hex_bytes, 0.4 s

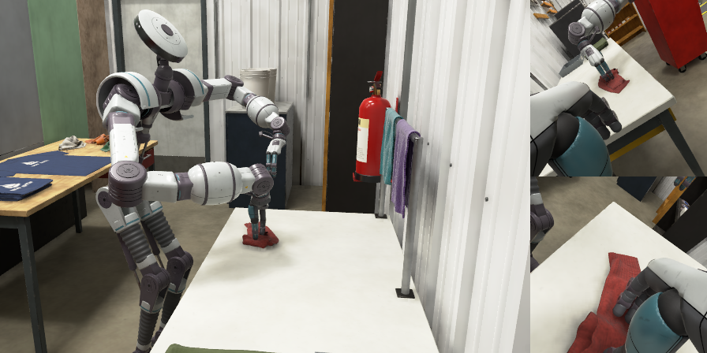R -28 673 1679, -1 99 -14, 12 14 98, 46, tips 22 25 153, 30 91 155, 6 91 154. L 36 579 2219, -3 98 -17, 13 17 98, 76, tips 21 -10 153, 30 -106 155, 6 -106 154. Base. Camera 1502, 0 26 97, 100 0 0

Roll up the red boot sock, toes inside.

7FF8188207B78047FFDCB81892A7C180073B7E38007957EE8008008008008008005B9800800800800800800800800800800800800
